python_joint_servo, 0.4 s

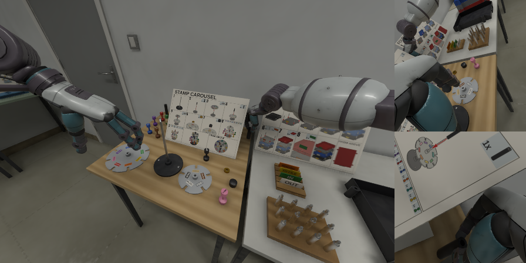R joints 135 25 -108 79 77 -46 24, 942 -6 88, 10 -14 -99, 81 59 0, 3, tips 19 40 152, 25 75 154, 9 54 85. L joints 99 110 -46 136 128 -64 -32, 419 362 258, 0 0 -100, -51 86 0, 119, tips 22 14 152, 30 -130 154, 6 -130 154. Torso joints 291. Base. Head 22 35. Camera 257 34 497, 76 31 -57, 38 -92 0
right.servo_j([2.350, 0.430, -1.883, 1.377, 1.341, -0.798, 0.423])
right.gripper.move(0.003)
right.move_thumb(0.019, 0.040, 0.152)
right.move_index(0.025, 0.075, 0.154)
right.move_middle(0.009, 0.054, 0.085)
left.servo_j([1.729, 1.912, -0.804, 2.381, 2.235, -1.117, -0.550])
left.gripper.move(0.119)
left.move_thumb(0.022, 0.014, 0.152)
left.move_index(0.030, -0.130, 0.154)
left.move_middle(0.006, -0.130, 0.154)
torso.move(0.291)
base.move(0.000, 0.000, 0.000)
head.move(0.392, 0.609)

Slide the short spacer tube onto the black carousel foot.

right.servo_j([2.488, 0.514, -1.913, 1.588, 1.247, -0.978, 0.782])
right.gripper.move(0.000)
right.move_thumb(0.026, 0.063, 0.144)
right.move_index(0.028, 0.052, 0.146)
right.move_middle(0.009, 0.054, 0.080)
left.servo_j([1.729, 1.912, -0.803, 2.381, 2.235, -1.118, -0.551])
